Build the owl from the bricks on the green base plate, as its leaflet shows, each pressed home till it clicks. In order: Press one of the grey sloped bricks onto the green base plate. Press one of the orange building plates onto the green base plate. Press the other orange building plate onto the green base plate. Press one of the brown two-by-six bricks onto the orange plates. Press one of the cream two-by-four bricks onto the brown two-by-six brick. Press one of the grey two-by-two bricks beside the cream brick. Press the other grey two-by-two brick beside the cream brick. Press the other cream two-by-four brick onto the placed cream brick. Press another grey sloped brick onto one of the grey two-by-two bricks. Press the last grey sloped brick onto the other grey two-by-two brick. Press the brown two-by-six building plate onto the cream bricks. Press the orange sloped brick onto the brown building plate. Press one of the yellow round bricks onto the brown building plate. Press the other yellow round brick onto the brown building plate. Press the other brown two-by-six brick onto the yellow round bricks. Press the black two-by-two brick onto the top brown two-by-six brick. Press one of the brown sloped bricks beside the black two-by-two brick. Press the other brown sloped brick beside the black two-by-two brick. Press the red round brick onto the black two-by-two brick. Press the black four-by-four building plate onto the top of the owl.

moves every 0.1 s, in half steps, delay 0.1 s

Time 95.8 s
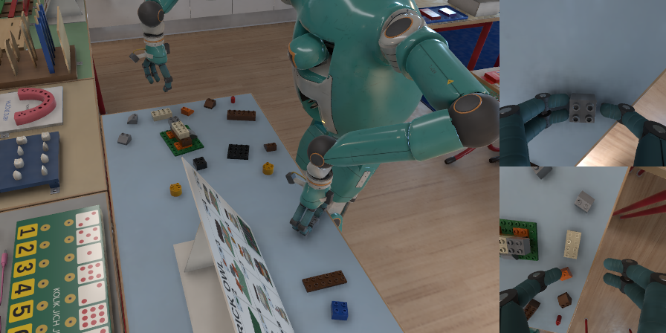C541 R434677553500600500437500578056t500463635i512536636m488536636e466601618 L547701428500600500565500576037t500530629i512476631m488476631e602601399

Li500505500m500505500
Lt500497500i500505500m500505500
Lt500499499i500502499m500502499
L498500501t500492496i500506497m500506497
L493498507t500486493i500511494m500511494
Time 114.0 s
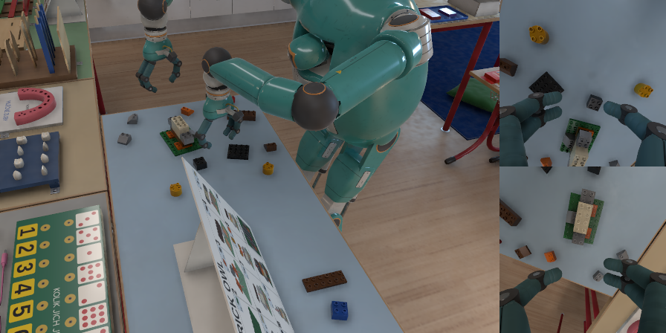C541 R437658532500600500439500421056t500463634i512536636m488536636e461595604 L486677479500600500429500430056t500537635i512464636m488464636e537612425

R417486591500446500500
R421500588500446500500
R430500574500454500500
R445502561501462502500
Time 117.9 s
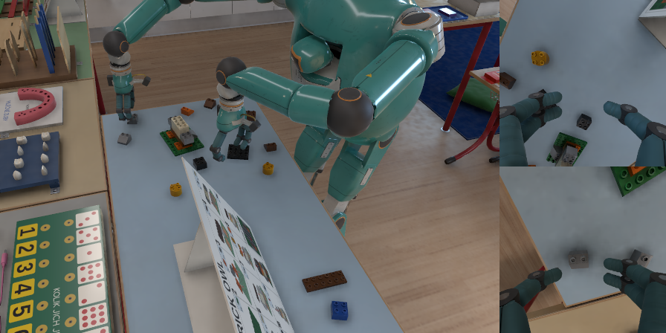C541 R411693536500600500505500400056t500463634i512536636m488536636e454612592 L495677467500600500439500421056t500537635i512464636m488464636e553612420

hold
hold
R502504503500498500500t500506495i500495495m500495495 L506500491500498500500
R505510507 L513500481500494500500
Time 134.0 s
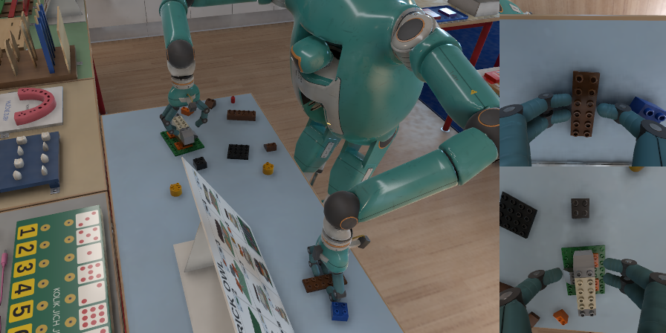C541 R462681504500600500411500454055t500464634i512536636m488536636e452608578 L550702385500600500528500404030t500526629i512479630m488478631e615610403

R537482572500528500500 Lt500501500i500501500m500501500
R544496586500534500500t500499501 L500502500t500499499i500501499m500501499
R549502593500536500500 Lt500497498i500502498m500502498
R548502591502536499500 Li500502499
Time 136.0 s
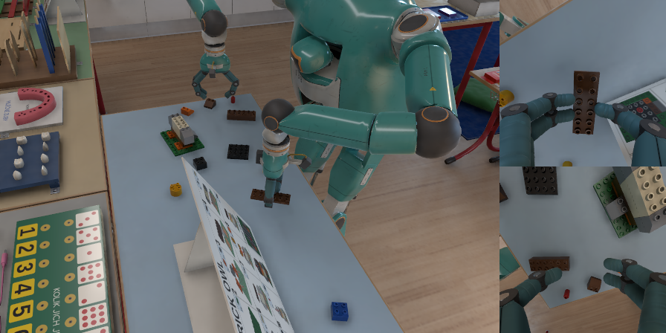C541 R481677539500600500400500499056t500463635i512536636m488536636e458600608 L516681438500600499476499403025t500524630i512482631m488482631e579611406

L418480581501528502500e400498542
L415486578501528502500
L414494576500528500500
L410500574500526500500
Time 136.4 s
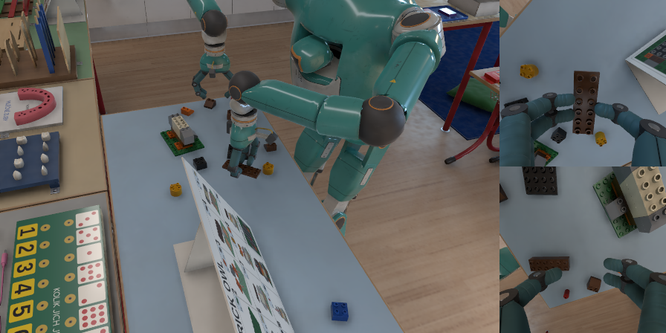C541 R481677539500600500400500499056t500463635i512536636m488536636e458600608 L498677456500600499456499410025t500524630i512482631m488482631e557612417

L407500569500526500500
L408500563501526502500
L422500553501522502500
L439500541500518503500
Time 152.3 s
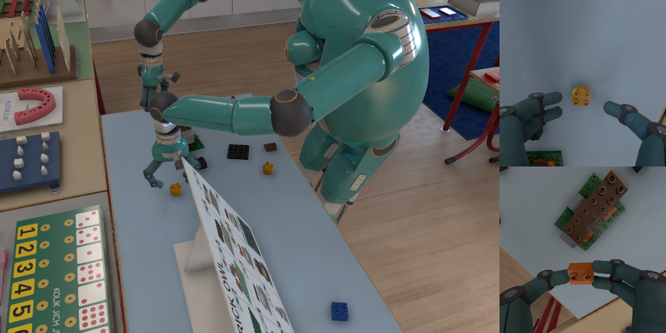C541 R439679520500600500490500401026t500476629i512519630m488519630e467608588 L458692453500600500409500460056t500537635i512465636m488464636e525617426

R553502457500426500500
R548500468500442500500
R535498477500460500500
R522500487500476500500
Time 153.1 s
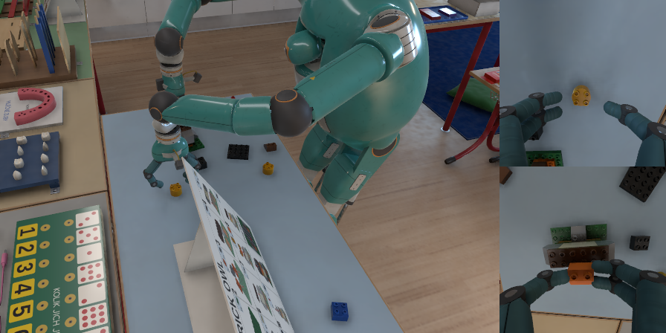C541 R453679510499600500547501412026t500476629i512519630m488519630e467609582 L458692453500600500409500460056t500537635i512465636m488464636e525617426

R500500500500500500500
R501506504500496500500
R501512509500492503500
R500510507500494503500
R501506504500496500500
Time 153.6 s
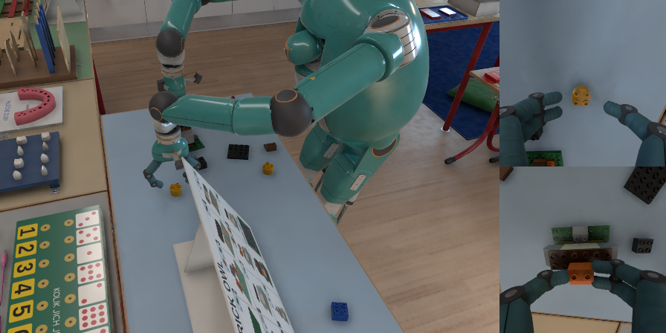C541 R453680511498600500550501414026t500476629i512519630m488519630e467609583 L458692453500600500409500460056t500537635i512465636m488464636e525617426

hold
R500502500
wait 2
R497502500
R497504500
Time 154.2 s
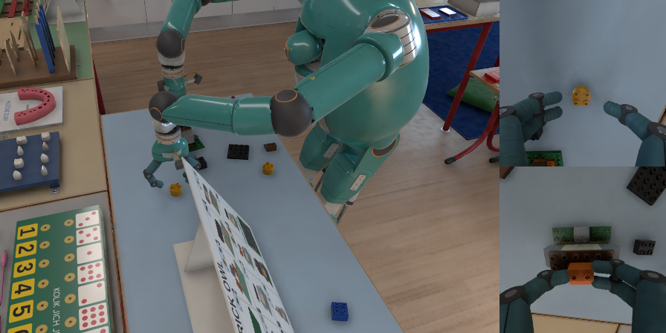C541 R453681511499600500551501414026t500476629i512519630m488519630e467610584 L458692453500600500409500460056t500537635i512465636m488464636e525617426

R499506498
R499506498
R496506498
R496506498
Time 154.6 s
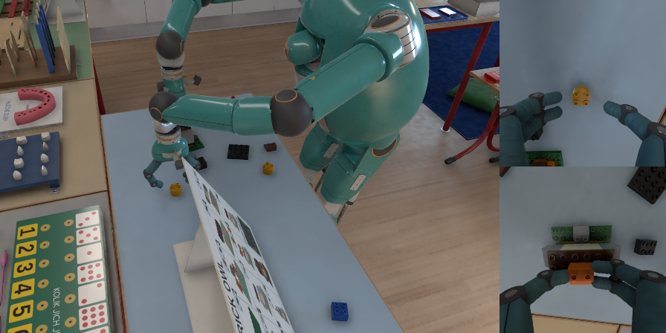C541 R452682511499600500551501414026t500476629i512519630m488519630e467610583 L458692453500600500409500460056t500537635i512465636m488464636e525617426

R497512500500500503500
R500516500498500504500
R501516502498500504500
R502520503498500504500
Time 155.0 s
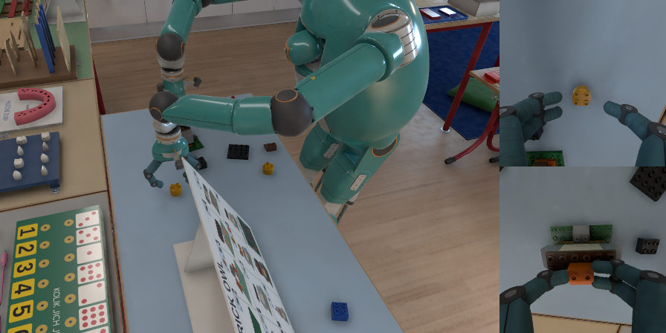C541 R452683511497600499551501414026t500476629i512519629m488519630e467611584 L458692453500600500409500460056t500537635i512465636m488464636e525617426

R502520503494500499500
R502518503492500496500
R502518503
R502518503
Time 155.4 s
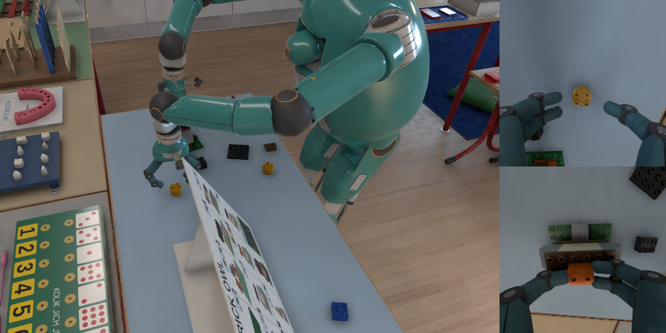C541 R452683511496600495551497414026t500476627i512519629m488519630e467612586 L458692453500600500409500460056t500537635i512465636m488464636e525617426

hold
hold
R502510503504500499500t500513495i500489496m500489495 L500504500500502500500t500497498i500504495m500504495
R503502500507500500500t500504499i500496499m500496499 L500510500t500494495m500505495
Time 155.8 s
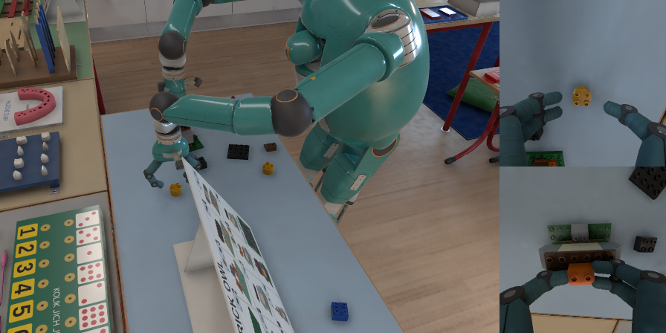C541 R452683511496600496551499414026t500476628i512519629m488519630e467611585 L458692453500600500408500460054t500537634i512465635m488465635e525618426

R501500502507500500500t500499500i500501500m500501500 L502520499500502500500t500495495i500504496
Rt500498499i500502500m500502500 L503526500500502500500i500504498m500504498
R501502502502500496500t500497499i500503500m500503500 L503530500500502500500i500504499m500503499
R501500502t500496500i500504500m500504500 L500530500t500499500i500505500m500505500
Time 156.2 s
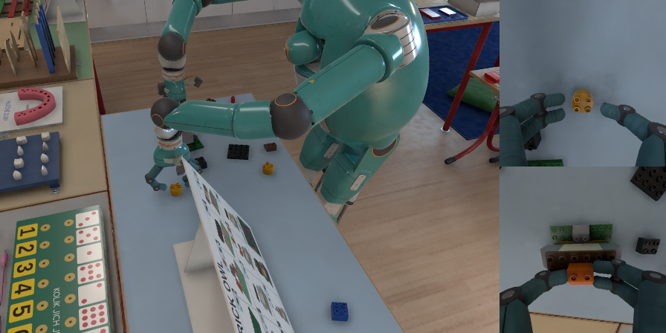C541 R452683511497600500551501414031t500473628i512521629m488521630e467611584 L458697453500600500408500462044t500532629i512471631m488471631e526620427

R509490506502502496500t500490504i500514505m500515504 L498522501t500498500i500505500m500505500
R519476513502506499500t500491506i500514506m500514506e496480515 L500512500t500497500i500505500m500505500
R536458526500512500500e496468532 L502506499t500494500i500505500m500505500
R552450542500518500500t500498503e496468550 Li500505500m500505500
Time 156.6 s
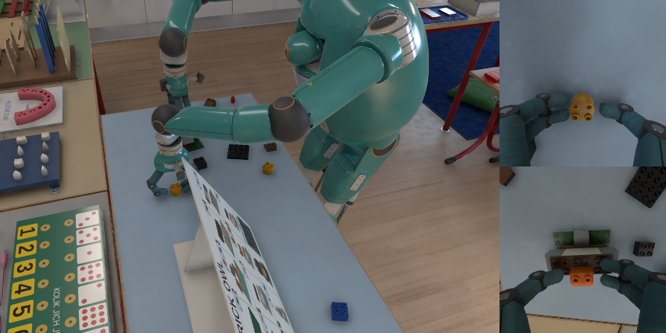C541 R457678514499600500547501412053t500464633i512534635m488534635e467607587 L458701453500600500408500462035t500529629i512476631m488476631e525622428

R568454554500526500500i500502501e499472560 Lt500496500i500505500m500505500
R585472564502530499500e501482563 Lt500497500i500505500m500505500
R590484568500532500500e505488563 Lt500497500i500505500m500505500
R593500571499532498500t500499500e509496560 L498498501t500499500i500505500m500502500
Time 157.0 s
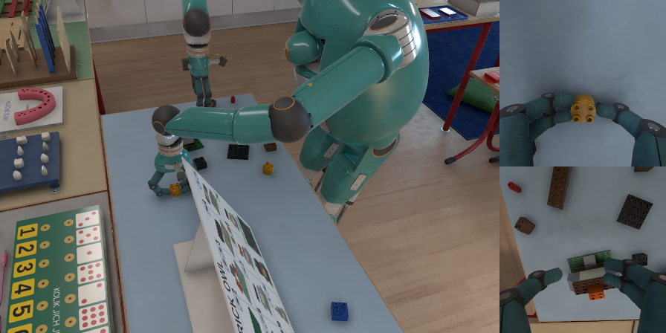C541 R475670527498600500527501404055t500464634i512536636m488535636e467602601 L458701453500600500408500462026t500525630i512482631m488481631e525622428

R592516570500532497500t500499501 L501492512i500501500
R586532566500532497500 L501484526500498500500t500493496i500504497m500505497
R574552555499526498500 L502466550500496500500t500486493i500509495m500510495
R557570543500520500500 L500450576500494500500t500485492i500511494m500512494
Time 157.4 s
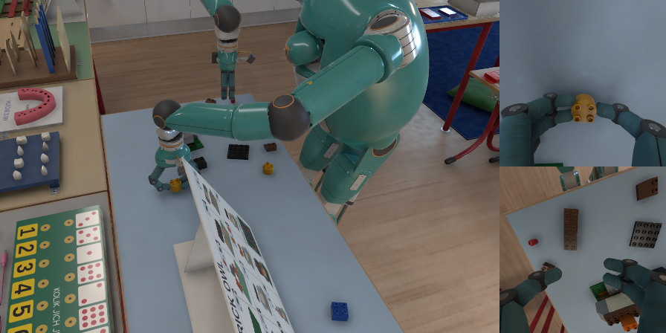C541 R494677541499600499504499400056t500463635i512536636m488535636e469607611 L459697459500600500408500460024t500523629i512483630m488482631e524620428

R538576529502514499500 L502434602500494500500t500485493i500513494m500514494
R522572517500508497500 L503424618500492500500
R510554507500504500500 L502428624500490500500
R503532500500502500500 L503440621500492500500i500513493m500514493
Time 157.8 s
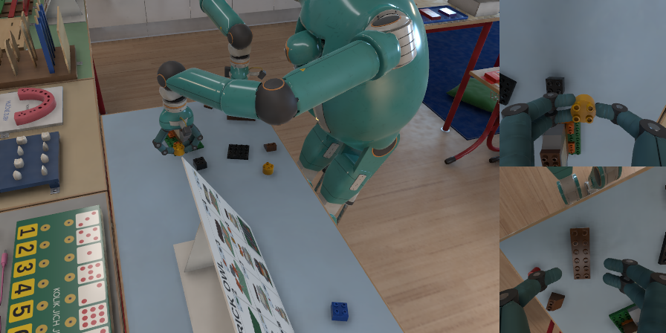C541 R500691546500600500497500400056t500463635i512536636m488535636e471615613 L459683481499600500410499455024t500523629i512483631m488482631e519615434

R500514500 L502458606499494498500
L503474586500494497500
L502488558502494499500t500484492i500514492m500515492
L500496534
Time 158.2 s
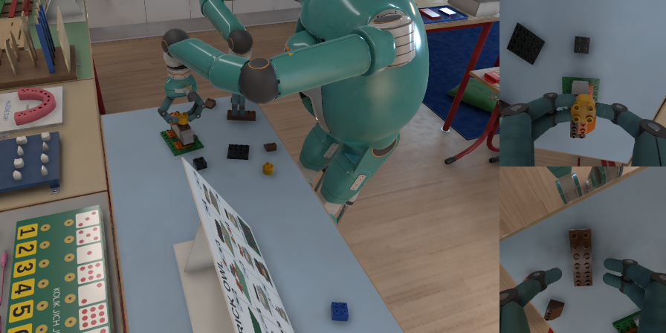C541 R500693546500600500497500400056t500463635i512536636m488535636e471618613 L459674503500600500413500450023t500523629i512483631m488482631e510611449

L500502514t500483492
L501502504i500515492
Lm500516491
hold
hold
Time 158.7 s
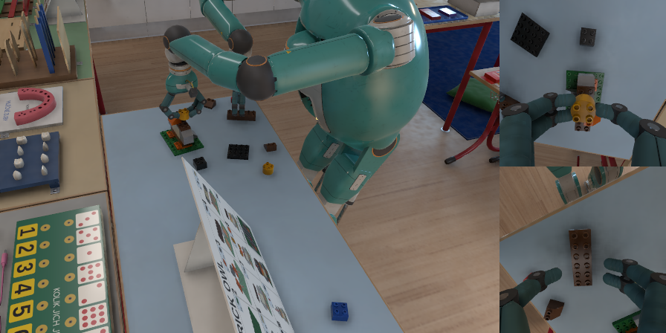C541 R500693546500600500497500400056t500463635i512536636m488535636e471618613 L460675505500600500413500450023t500523629i512483631m488482631e510611450

L498508497
L495516493499502498500
L497520495
L499522498500500497500
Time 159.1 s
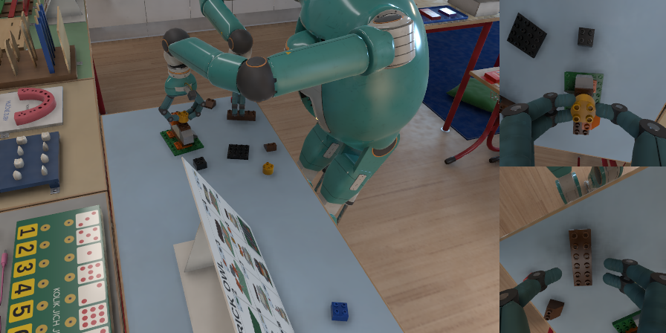C541 R500693546500600500497500400056t500463635i512536636m488535636e471618613 L459677504500600499413500451023t500523629i512483631m488482631e510613451

L500518500
L501510502500500500500
hold
hold
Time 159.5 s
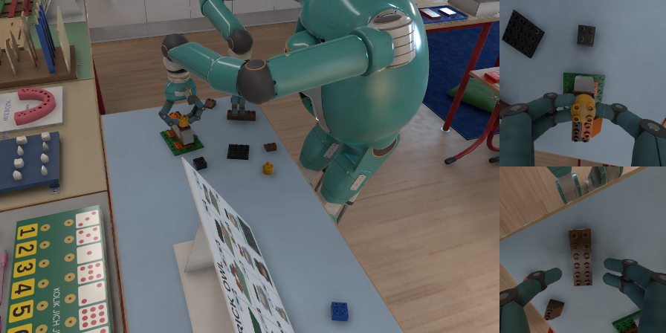C541 R500693546500600500497500400056t500463635i512536636m488535636e471618613 L459680505501600500413501451023t500523629i512483631m488482631e510614451

hold
L498502501
L498502504498500501500
L499502506
L500502503
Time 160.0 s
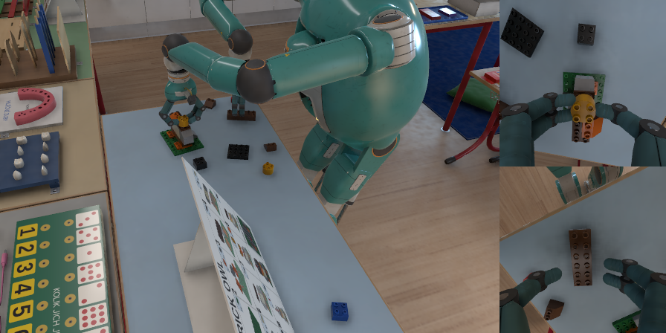C541 R500693546500600500497500400056t500463635i512536636m488535636e471618613 L459680505501600499413500451023t500523629i512483631m488482631e510614452

L500504500
L500508500
L500512500
L502518499
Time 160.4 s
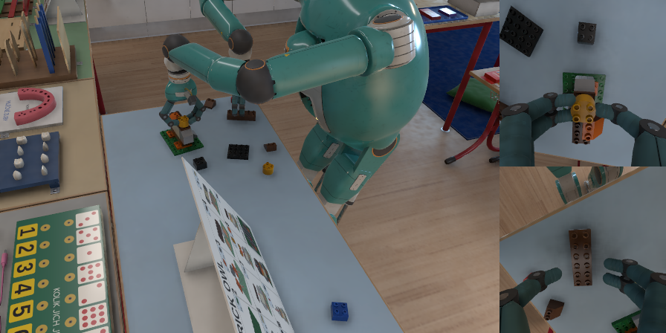C541 R500693546500600500497500400056t500463635i512536636m488535636e471618613 L459681505500600499413500451023t500523629i512483631m488482631e510615452

L502524499
L503524498500500497500
L503524498504500492500
L500522497505498487500
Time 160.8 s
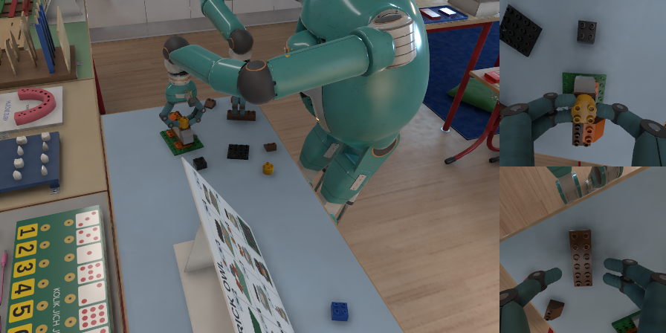C541 R500693546500600500497500400056t500463635i512536636m488535636e472618613 L459682505502600501413502451024t500523628i512483630m488482630e510616453

hold
hold
hold
L503512498498500504500t500491497i500508497m500508497
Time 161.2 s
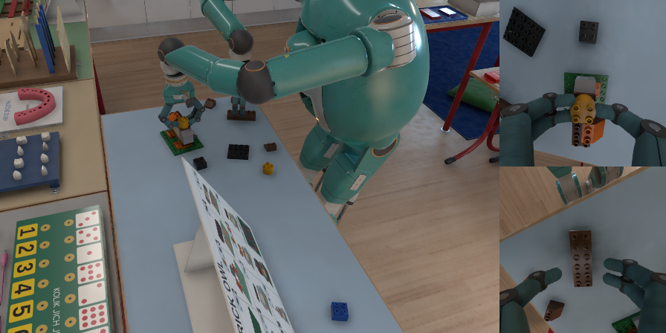C541 R500693546500600500497500400056t500463635i512536636m488535636e472618613 L459682505505600502413505451024t500523628i512483630m488481630e510616453

L503504498494500509500t500500499i500501500m500501500
L502502499t500502499i500499500m500499500
Lt500503499i500497500m500497500
L500500497t500504500i500495500m500495500
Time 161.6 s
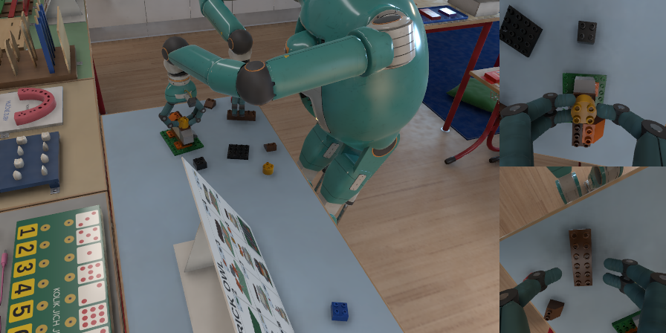C541 R500693546500600500497500400056t500463635i512536636m488535636e471618613 L459682505501600499413501451027t500525628i512482631m488481630e510615452

L499498498t500507501i500489500m500489500
L500492500t500507502i500489500
L501484502t500503501i500492500
L500472500498500501500
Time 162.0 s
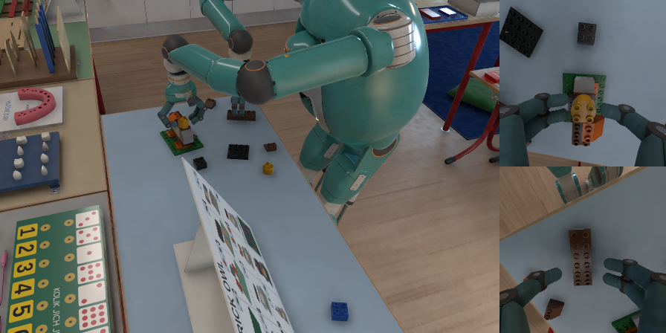C541 R500693546500600500497500400056t500463635i512536636m488535636e471618613 L459680505501600499413501451044t500532629i512471631m488471631e510614452

L500464500t500499500m500499500
L500468500
L500478500
L500488500
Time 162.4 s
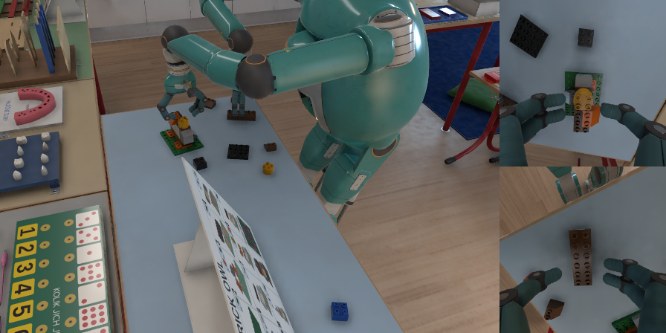C541 R500693546500600500497500400056t500463635i512536636m488535636e471618613 L459674505501600499413500451044t500531629i512470631m488470631e510611451

hold
hold
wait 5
Le500484500
Le496460501
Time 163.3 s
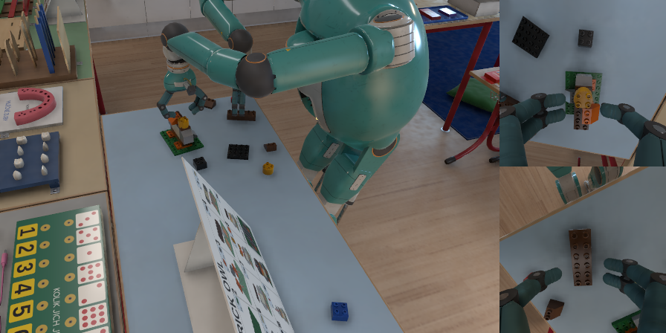C541 R500693546500600500497500400056t500463635i512536636m488535636e471618613 L459673505501600499413500451044t500531629i512470631m488470631e509610451

L500500500e495444503
Le496444508
Le498442514
L503502500e497444517
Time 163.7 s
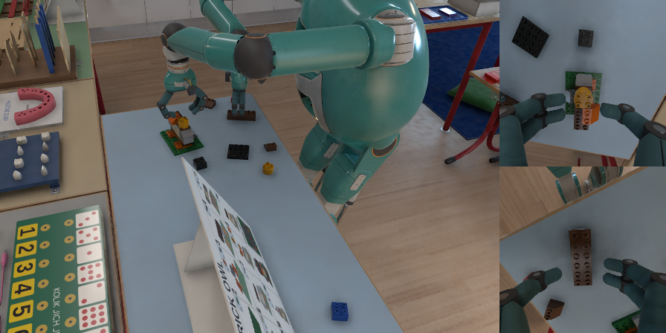C541 R500693546500600500497500400056t500463635i512536636m488535636e472618613 L459673505501600499413500451044t500531629i512470631m488470631e508597453

Le498446521
Le497450524
Le499448530
Le500454532
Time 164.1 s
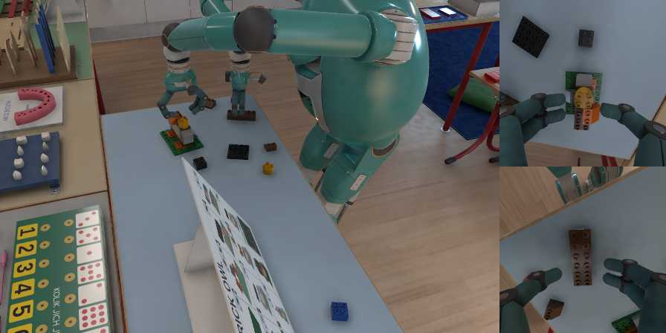C541 R500693546500600500497500400056t500463635i512536636m488535636e472618613 L459673505501600499413500451044t500531629i512470631m488470631e508585458

Le500458532
L500502500e499476523
L500502500e500492510
hold
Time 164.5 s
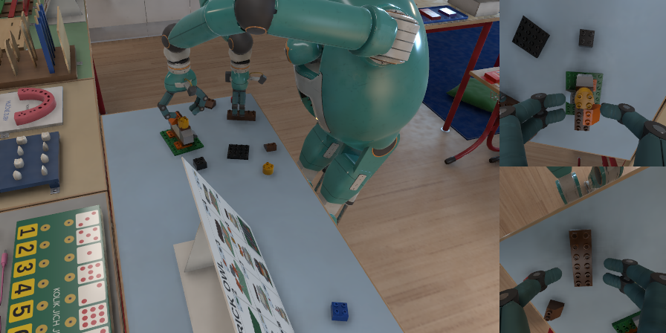C541 R500693546500600500497500400056t500463635i512536636m488535636e472618613 L459673505500600499413500451044t500531629i512470631m488470631e509579463

hold
hold
L509500496500504500500t500503502i500495503m500496503
L520498490500510500500t500505505i500494505m500494505
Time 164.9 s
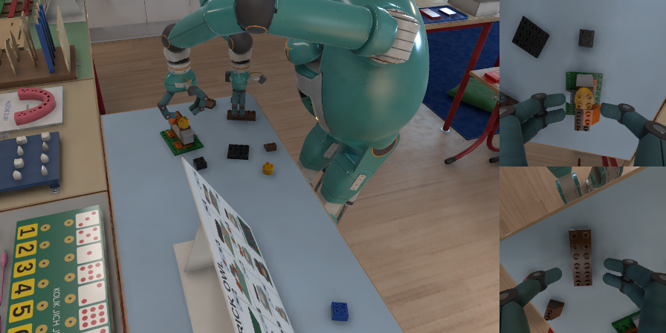C541 R500693546500600500497500400056t500463635i512536636m488535636e472618613 L460673505501600499412500452045t500532629i512469631m488469631e509579463

L539500482500520500500
L557500477500532500500m500497503
L577500467500542500500
L593502461502550499500
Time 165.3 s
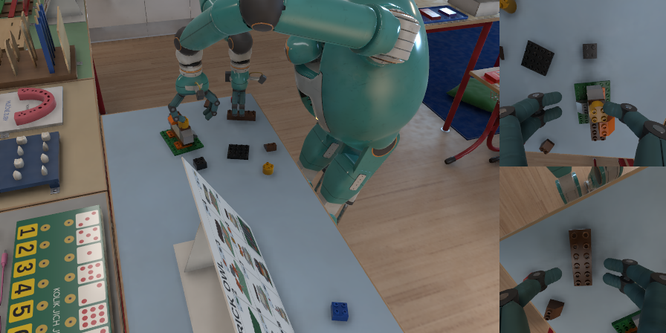C541 R500693546500600500497500400056t500463635i512536636m488535636e472618613 L472673499500600499404500473055t500536634i512464636m488464636e513573454

L604508456502554499500
L607514453500556500500t500501500
L608522455500558500500e536480450
L606530456502558499500
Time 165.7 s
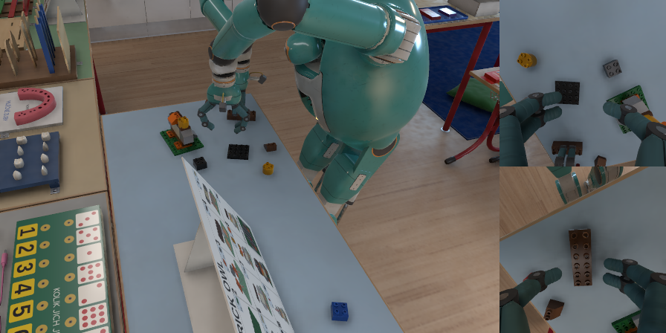C541 R500693546500600500497500400056t500463635i512536636m488535636e472618613 L495676489499600499401499516056t500537634i512464636m488464636e521568441

L602538457502554499500
R499500498 L596542459499550498500
L580542468499542498500
L563540475502534499500e512542462
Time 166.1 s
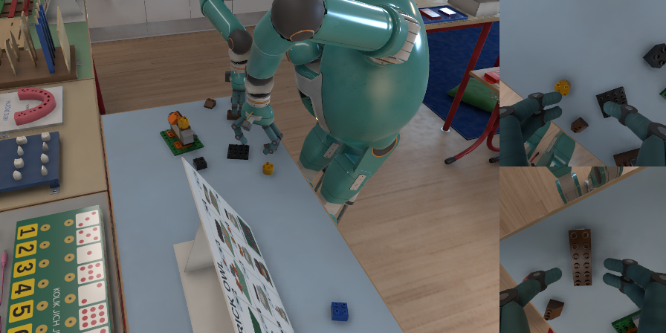C541 R500693546500600500497500400056t500463635i512536636m488535636e472618613 L516685481500600500414500551056t500537634i512464636m488464636e526571432

L540534484500522500500e508544467
L522528489500512500500
L508518497
L503512498
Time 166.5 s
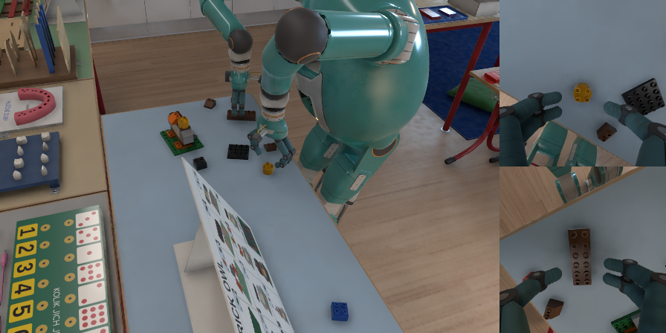C541 R500693546500600500497500400056t500463635i512536636m488535636e472618613 L522691478500600501421500561056t500537634i512464636m488464636e527578427

L499504498
hold
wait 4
L498498501
hold
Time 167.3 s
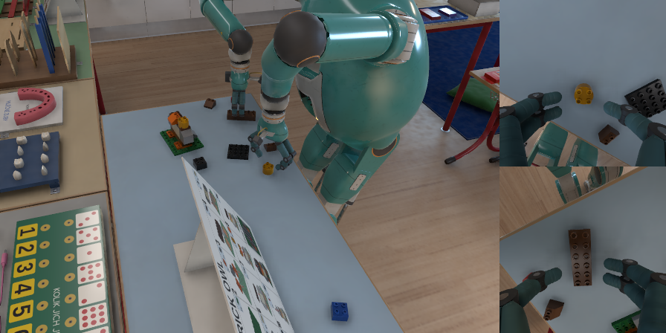C541 R500693546500600500497500400056t500463635i512536636m488535636e472618613 L522692478500600500421500561056t500537634i512464636m488464636e527579427

hold
hold
L499504498t500495495i500505495m500505495
L496512498
L496520498500502500500i500505496m500505495
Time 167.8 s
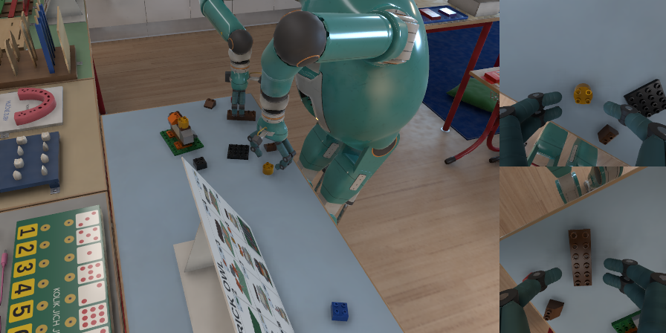C541 R500693546500600500497500400056t500463635i512536636m488535636e472618613 L521692478500600500421500561051t500535632i512467633m488466634e526579427

L496526498i500504498m500504498e495532496
L499530498t500499500i500505500e499542488
L500530500t500499500i500505500m500505500e499540488
L500520500t500498500i500505500m500505500
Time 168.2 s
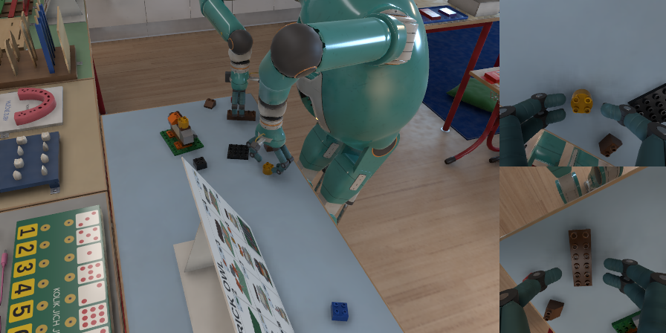C541 R500693546500600500497500400056t500463635i512536636m488535636e471618613 L521698478500600500421500562043t500532629i512472631m488471631e526587426

L500512500t500497500i500505500m500505500
Lt500494500i500505500m500505500
Li500505500m500505500
Lt500495500i500505500m500505500
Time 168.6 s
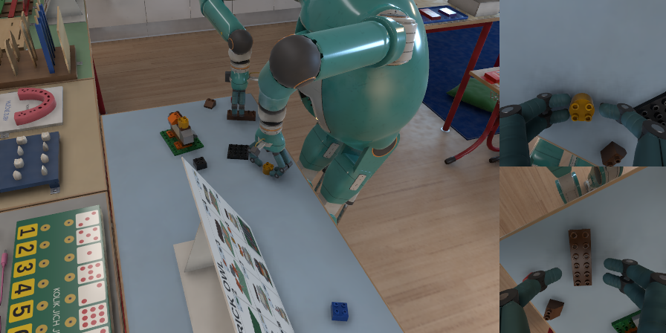C541 R500693546500600500497500400056t500463635i512536636m488535636e471618613 L521701478500600500421500562033t500528629i512478631m488477631e525589425

Lt500496500i500505500m500505500
Lt500496500i500505500m500505500
L498498501t500501500i500501500m500505500
L491490504500496500500t500495498i500505498m500504498
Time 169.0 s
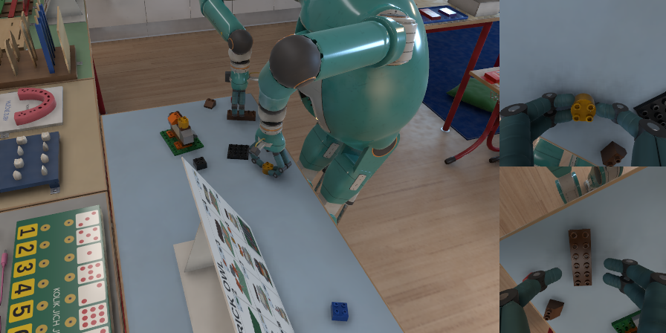C541 R500693546500600500497500400056t500463635i512536636m488535636e471618613 L521701478500600500421500562025t500524630i512482631m488481631e525589425

L481480511500490500500t500488494i500509495m500509495
L463458521500482500500t500485492i500511494m500510494
L446438531500474500500t500489494i500509495m500508495
L425420543500466500500t500487495i500511495m500511495e488444535
